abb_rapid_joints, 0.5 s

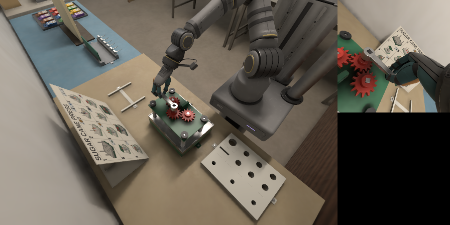R joints -48 -51 -88 129 -42 26 -16, 362 -227 228, 10 4 -99, 99 -3 9, 11, tips 14 28 104, 18 51 107, 3 51 105. Torso joints 577. Base. Camera 632 90 718, -38 -40 -83, -71 70 -1
MoveAbsJ [-48.3,-50.6,-87.9,129.3,-42.1,26.4,-16.3], vmax, fine, tool0;
g_MoveTo 10.6;
Set_thumb [13.6,28.0,104.4];
Set_index [18.5,51.4,106.7];
Set_middle [2.9,51.1,105.3];
Set_torso [576.7];
Set_base [0.0,0.0,0.0];

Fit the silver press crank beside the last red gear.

MoveAbsJ [-50.9,-51.8,-91.2,129.0,-43.7,25.1,-18.3], vmax, fine, tool0;
g_MoveTo 0.0;
Set_thumb [15.4,47.4,96.9];
Set_index [17.5,40.3,103.2];
Set_middle [3.6,44.8,103.1];
Set_base [0.0,0.2,0.0];
